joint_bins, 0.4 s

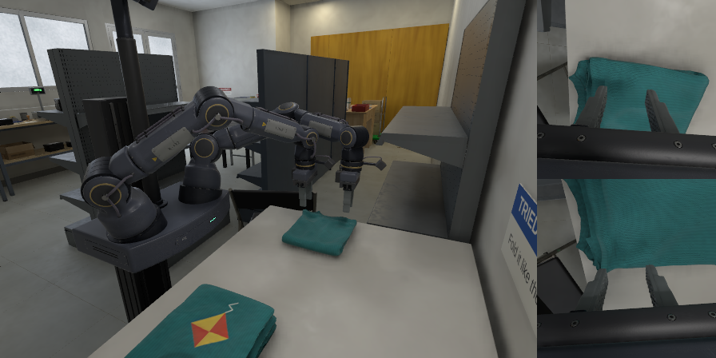R joints -46 72 4 55 -16 66 56, 450 240 899, 1 7 -100, 0 -100 -7, 46. L joints 30 61 57 68 -63 82 -151, 594 242 900, 0 -9 -100, 6 -99 9, 47. Torso joints 503. Base. Camera 770 -631 1302, -44 83 -33, 89 46 -3

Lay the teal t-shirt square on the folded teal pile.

135 108 125 160 126 120 124 107 109 131 127 131 120 133 145 108 128 128 128 128
